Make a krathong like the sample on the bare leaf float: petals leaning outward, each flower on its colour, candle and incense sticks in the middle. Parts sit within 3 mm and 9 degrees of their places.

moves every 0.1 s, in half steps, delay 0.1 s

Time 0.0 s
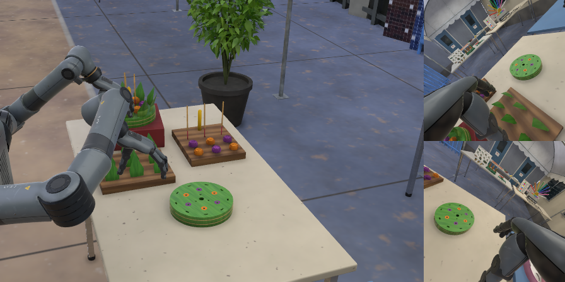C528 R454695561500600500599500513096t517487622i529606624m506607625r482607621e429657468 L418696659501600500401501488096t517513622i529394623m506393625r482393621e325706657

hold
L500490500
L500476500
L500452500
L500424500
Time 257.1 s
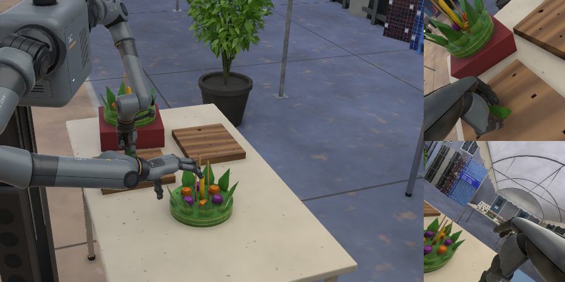C528 R480695549538586534578450538096t517487622i529606623m506607625r482607621e383631469 L430746673512594468532466412026t517475624i525432625m506432624r487460567e412626716

hold
L501500502
Lt500496500i500503500m500502500
Lt500494500i500505500m500504500
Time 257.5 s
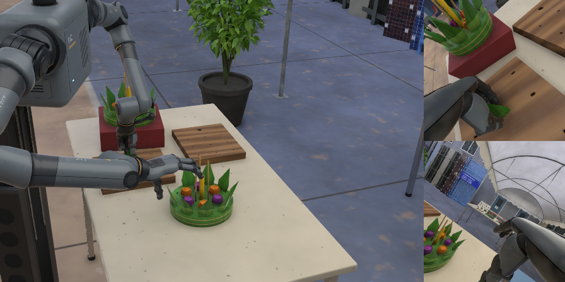C528 R480695549538586534578450538096t517487622i529606623m506607625r482607621e383631469 L430747673512594468532466412025t517474624i525432625m506432624r487460567e412627716

Lm500504500
Lt500495500i500505500m500504500
Lt500496500i500505500m500504500
Lt500496500i500505500m500504500
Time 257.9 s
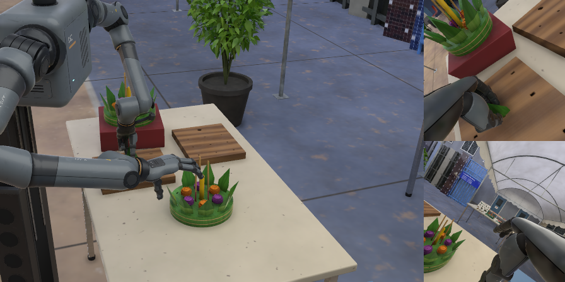C528 R480695549538586534578450538096t517487622i529606623m506607625r482607621e383631469 L430747673512594468532466412013t517468624i525439625m506437624r487460567e412627716

Lt500495500i499505500m500504500
Lt500501500i499505500m500504500
Li499505500m500504501
Li499506499m500505500
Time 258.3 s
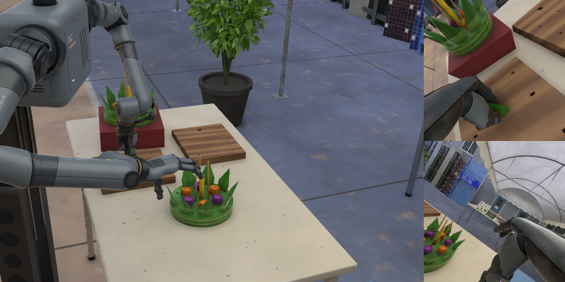C528 R480696549538586534578450538096t517487622i529606623m506607625r482607621e383631469 L430747673512594468532466412008t517468624i524444625m506442625r487460567e412627716

Li500500499m500505500
Lt500497499i500501499m500501499
Lt501489497i500503499m500502498r500500499
Lt501484495i499508498m500505497r500500497
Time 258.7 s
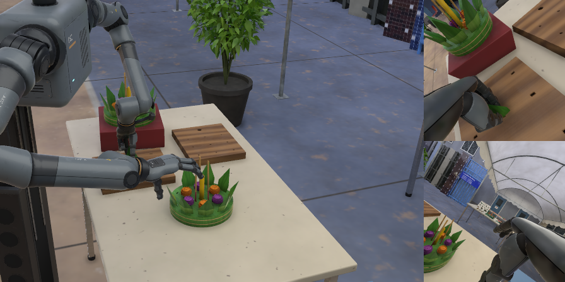C528 R480695549538586534578450538096t517487622i529606623m506607625r482607621e383631469 L430747673512594468532466412006t517467624i524445624m506445624r487460567e412627716

Lt502484495i499509497m500507497
Lt502486496r500500497
Lr500500497
Lr500500497
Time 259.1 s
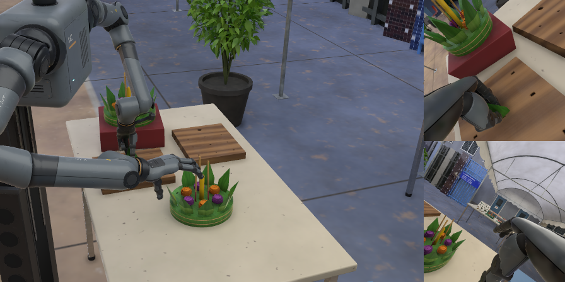C528 R480695549538586534578450538096t517487622i529606623m506607625r482607621e383631469 L430747673512594468532466412004t517466623i524446625m506446624r487460563e412627716

Lr500500497
L499498498
L500488500r500500497
L500474503
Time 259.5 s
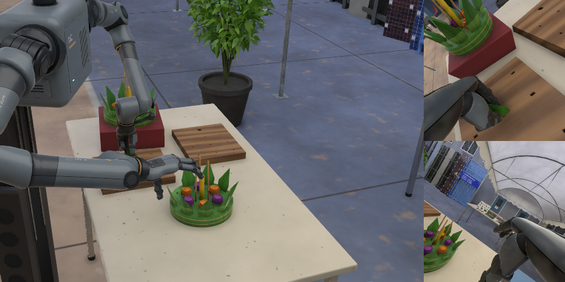C528 R480696549538586534578450538096t517487622i529606623m506607625r482607621e383631469 L430746673512594468532466412004t517466623i524446625m506446624r487460560e412626716

L500460503
L501454502r500499499
L515458497
L534468489500496500500t502485495r500499499
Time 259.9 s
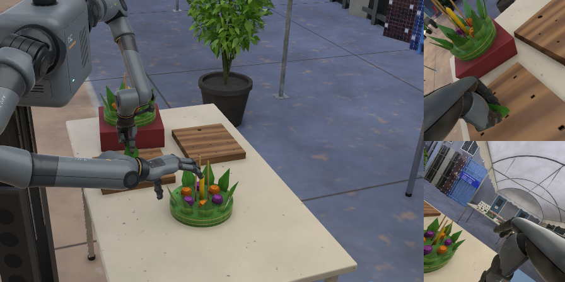C528 R480695549539586534578450538096t517487622i529606623m506607625r482607621e383631469 L431737673512594468532466412004t517466623i524446625m506446624r487459558e412619718

L558476474501484502500t502483495i499509497r500499499
L575480457503472500500r500499499
L589482443503460500500m500507496r500498499
L592486429504452502500t502482494i499511496m500508496e558560467
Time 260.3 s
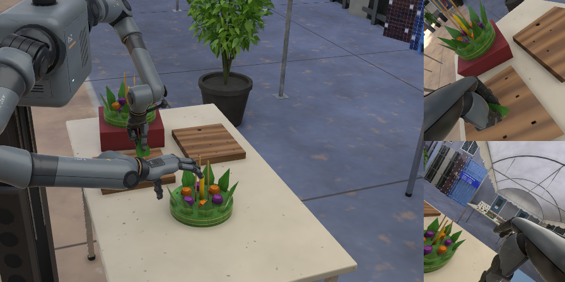C528 R480695549539586534578450538096t517487622i529606623m506607625r482607621e383631469 L446733665518594472549467419003t517466624i524446625m506446624r487458556e418625715

L586488418504450502500t503480492i499512495m500509495
L581490409502450503500
L571494402501450502500
L561496399503452500500
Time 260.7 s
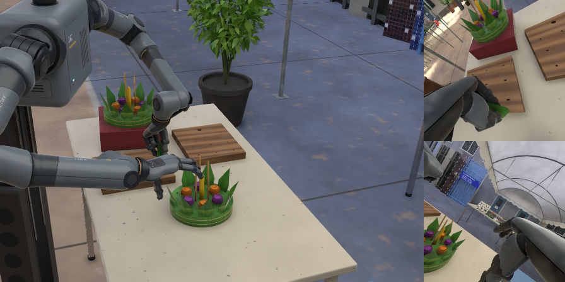C528 R480696549538586534578450538096t517487622i529606623m506607625r482607621e383631469 L464731646524595482576470443003t517466623i524447625m506446624r486457556e431640703

L548500401501458502500
L536504409501466502500
L524512430500480500500
L512520455500492500500
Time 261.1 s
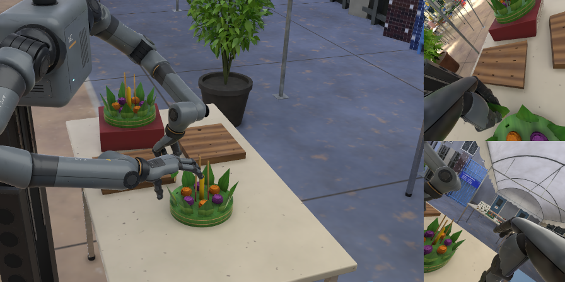C528 R480696549538586534578450538096t517487622i529606623m506607625r482607621e383631469 L473732627526596490589472463003t517466623i524447625m506446624r486457556e440650688

L504526478
L501526494499500498500
L498516501
L498506501
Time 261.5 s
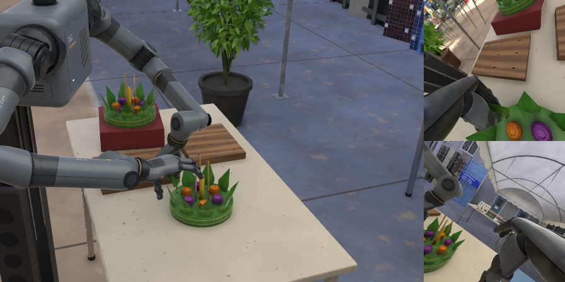C528 R480695549538586534578450538096t517487622i529606623m506607625r482607621e383631469 L473737624527596490589472464003t517466623i524447625m506446624r486457556e441653684

hold
hold
L500500500500498500500
L500504500503494500500
L499508498503492500500
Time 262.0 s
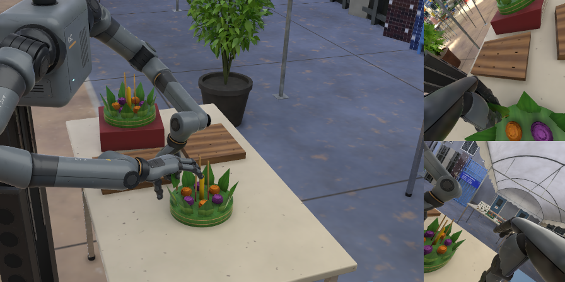C528 R480696549538586534578450538096t517487622i529606623m506607625r482607621e383631469 L473737624527596490589471465003t517466623i524447625m506446624r486457556e441653685

L500510497503494500500
L502512499503494500500
L500512500
L498510501
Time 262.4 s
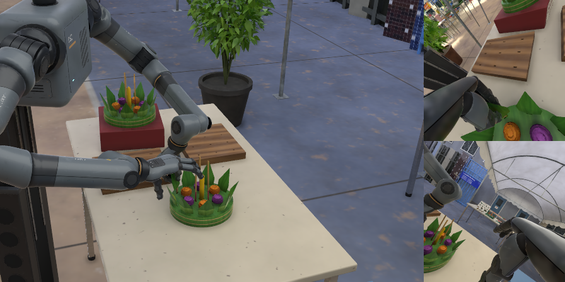C528 R480696549538586534578450538096t517487622i529606623m506607625r482607621e383631469 L473739624527596494591473469003t517466623i524447625m506446624r486457556e441654682

L498510501
L500510500
L500512500
L500512500
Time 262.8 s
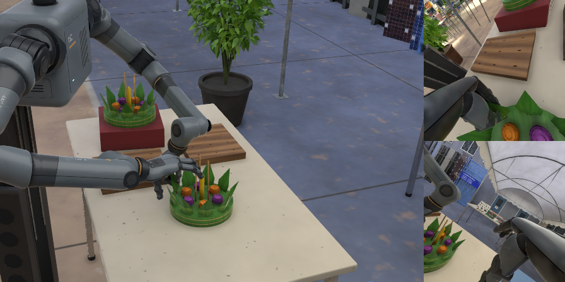C528 R480695549538586534578450538096t517487622i529606623m506607625r482607621e383631469 L473742624527596494591473469003t517466623i524447625m506446624r486457556e441655682

L498510501
L498510501
L500510500
L499510498
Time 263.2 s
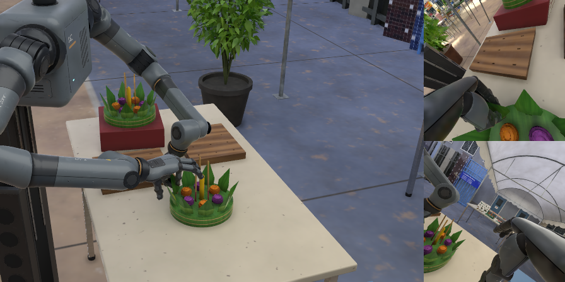C528 R480696549538586534578450538096t517487622i529606623m506607625r482607621e383631469 L473744624527596494591473469003t517466623i524447625m506446624r486457556e441656681

hold
L500502500
L500500500
Lt503480493m500508496
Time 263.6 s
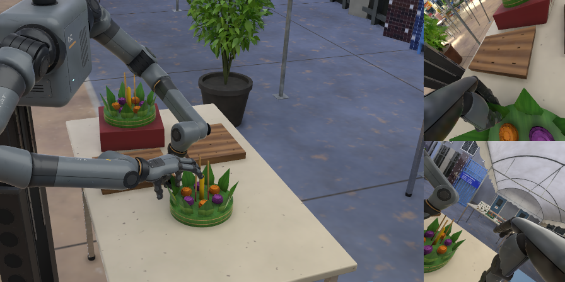C528 R480696549538586534578450538096t517487622i529606623m506607625r482607621e383631469 L473745624527596494591473469003t517466623i524447625m506446624r486457556e441656680

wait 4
Lt501490497i500506497m500504498
Lt500499500i500501500m500501500
Lt500501500i500499500m500499500
Lt500501500i500498500m500498500
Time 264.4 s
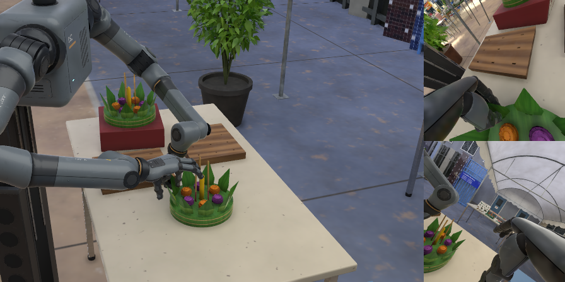C528 R480695549538586534578450538096t517487622i529606623m506607625r482607621e383631469 L473745624527596494591473469005t516467624i524446625m506445624r486457556e441656681

Lt500502500i500498500m500498500
Lt500502500i500497500m500497500
Lt500508500i501489500m500491500r500502504
Lt500506500r500503506
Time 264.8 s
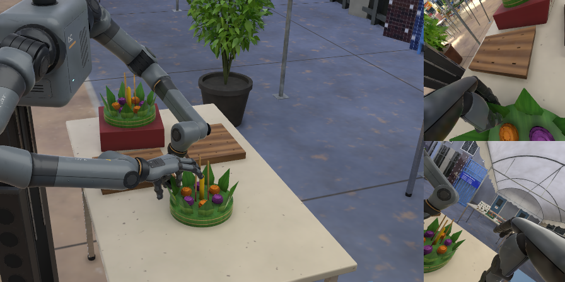C528 R480696549538586534578450538096t517487622i529606623m506607625r482607621e383631469 L473745624527596494591473469010t516470624i524443625m506442624r486457556e441656680

Lt500502500m500493500r500502507
Lr500501506
Lr500500505
hold
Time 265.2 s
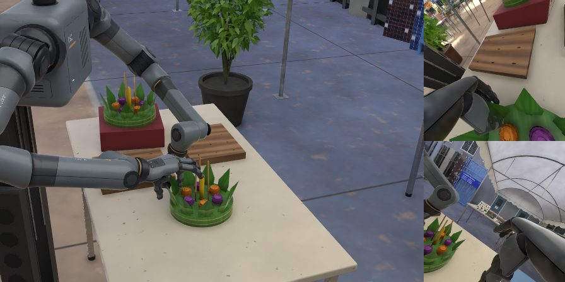C528 R480695549538586534578450538096t517487622i529606623m506607625r482607621e383631469 L473745624527596494591473469023t516473624i525433625m506434624r487460564e441656680

L498492501
L494480502
L488458504
L481434504
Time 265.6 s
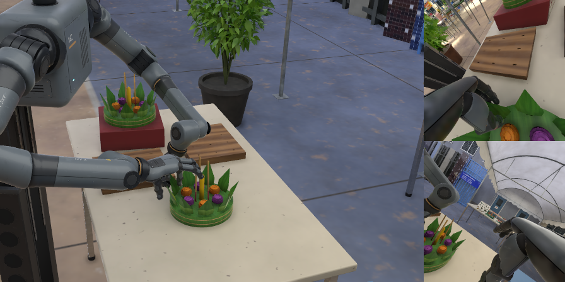C528 R480696549538586534578450538096t517487622i529606623m506607625r482607621e383631469 L472742624527596494591473469023t516473624i525433625m506434624r487460566e441654683

L478426510
L479436519
L475450542
L471460574
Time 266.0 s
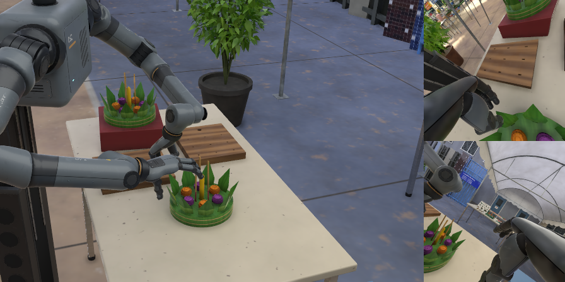C528 R480696549538586534578450538096t517487622i529606623m506607625r482607621e383631469 L468727627527596494591472469023t516473624i525433625m506434624r487460566e438648693

L468466601
L465470614
L464474613
L470478604
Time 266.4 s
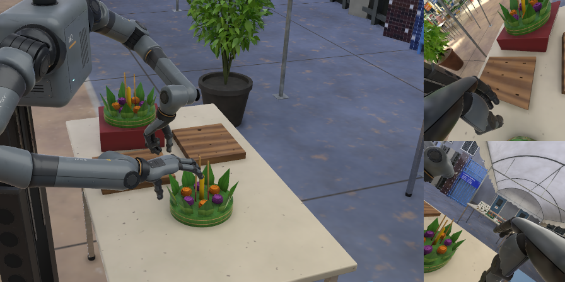C528 R480695549538586534578450538096t517487622i529606623m506607625r482607621e384631469 L461720649527596494591472469023t516473624i525433625m506434624r487460566e426633709

L477484582
L485488555
L491494528
L498498511
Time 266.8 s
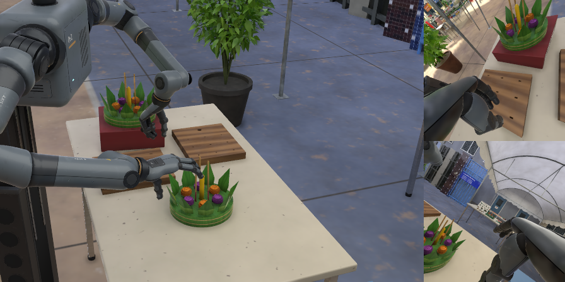C528 R480695549539586534578450538096t517487622i529606623m506607625r482607621e383631469 L456717665527596494591472469023t516473624i525433625m506434624r487460566e419622715

hold
hold
hold
L508498490
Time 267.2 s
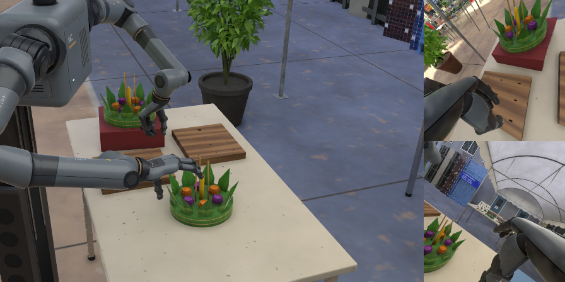C528 R480695549538586534578450538096t517487622i529606623m506607625r482607621e383631469 L456717665527596494591473469023t516473624i525433625m506434624r487460566e419622715

L518494477500496500500
L534488462501488502500
L548484447501478504500
L563480429499464506500
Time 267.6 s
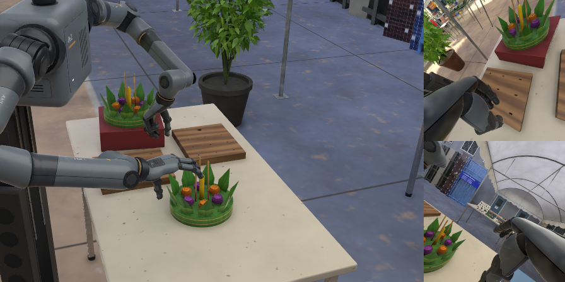C528 R480695549539586534578450538096t517487622i529606623m506607625r482607621e383631469 L463714658526597497594474477023t516473624i525433625m506434624r487460566e425628712

L572478418499452508500
L577476412499446508500
L579476411499446508500
L577478412496448508500
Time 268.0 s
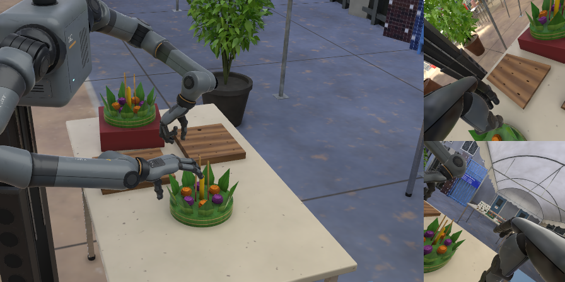C528 R480695549538586534578450538096t517487622i529606623m506607625r482607621e383631469 L479709640519598505597480515023t516473624i525433625m506434624r487460566e439639699

L574482417495452506500
L563490429498462504500
L550500443498476501500
L530518467497488500500
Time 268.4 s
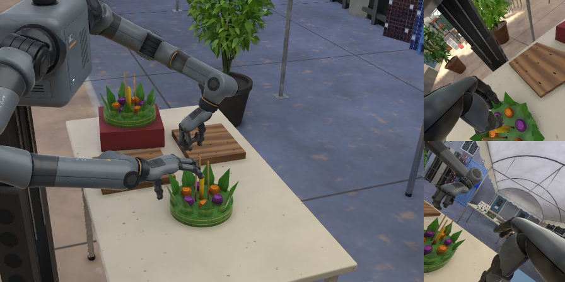C528 R480696549538586534578450538096t517487622i529606623m506607625r482607621e383631469 L492707624513599507590485542023t516473624i525433625m506434624r487460566e449644685

L512532486
L503536498
L500530500
L498518501
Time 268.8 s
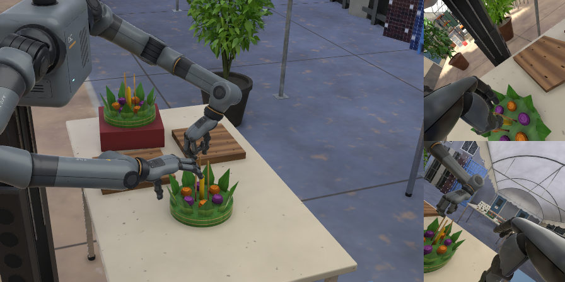C528 R480695549538586534578450538096t517487622i529606623m506607625r482607621e383631469 L494714622513599507589485544023t516473624i525433625m506434624r487460566e450646682

hold
hold
hold
L505498504
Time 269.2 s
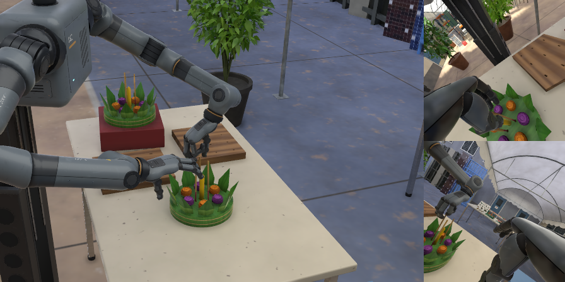C528 R480696549538586534578450538096t517487622i529606623m506607625r482607621e383631469 L494715622513599507589485543023t516473624i525433625m506434624r487460566e450647682

L512498506
L513498508
L512500506
L509500506
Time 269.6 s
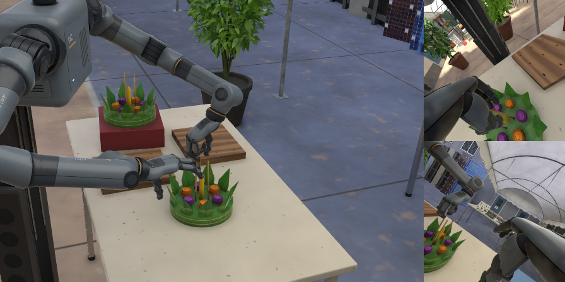C528 R480696549538586534578450538096t517487622i529606623m506607625r482607621e383631469 L496714623513599507589485543023t516473624i525433625m506434624r487460566e450646681

L506500505
L505498504
L504498502
hold
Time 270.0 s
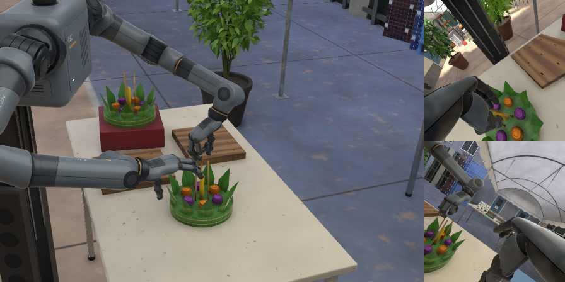C528 R480695549538586534578450538096t517487622i529606623m506607625r482607621e383631469 L498714624513599507589485543023t516473624i525433625m506434624r487460566e451645681

hold
L496488498
L492472496e496500505
L491462494500498500500
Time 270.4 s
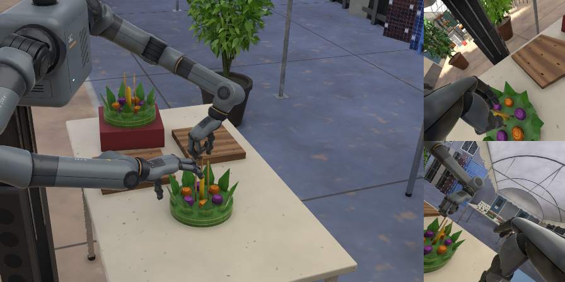C528 R480696549538586534578450538096t517487622i529606623m506607625r482607621e383631469 L497711623513599507589485543023t516473624i525433625m506434624r487460566e451645682

L491462491500490500500
L498468490497470500500
L501480484494452502500
L505488482491436501500
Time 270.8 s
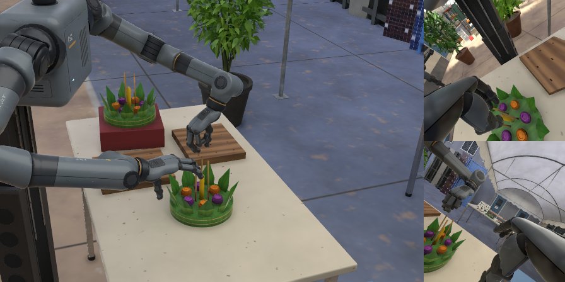C528 R480696549538586534578450538096t517487622i529606623m506607625r482607621e383631469 L496705621512599507578486561023t516473624i525433625m506434624r487460566e448645685

L506494481490428500500
L508498480491424497500
L508500480491424497500
L508502480491424497500
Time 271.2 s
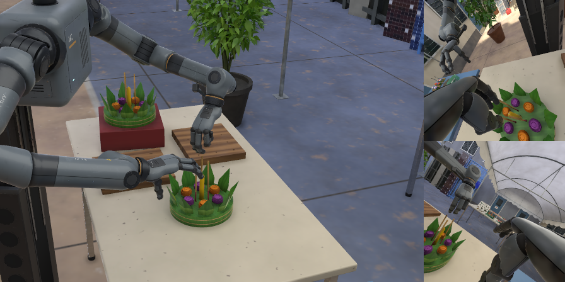C528 R480695549538586534578450538096t517487622i529606623m506607625r482607621e383631469 L498704617509599506534491594023t516473624i525433625m506434624r487460566e439649690

L510504479491424494500e452522519
L511508480494424492500e453520516
L509510481494426492500
L507514483495430489500
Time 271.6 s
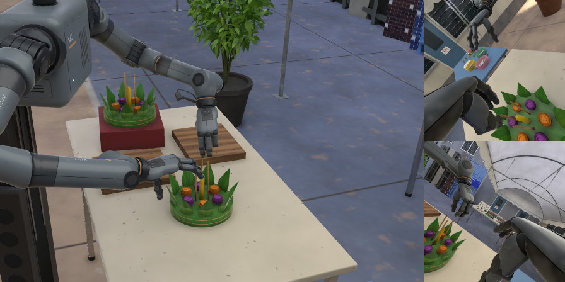C528 R480695549538586534578450538096t517487622i529606623m506607625r482607621e383631469 L500706612509599507478496597023t516473624i525433625m506434624r487460566e430653693

L504518485496438491500
L502528489498458494500
L501536494499480496500
L500538497
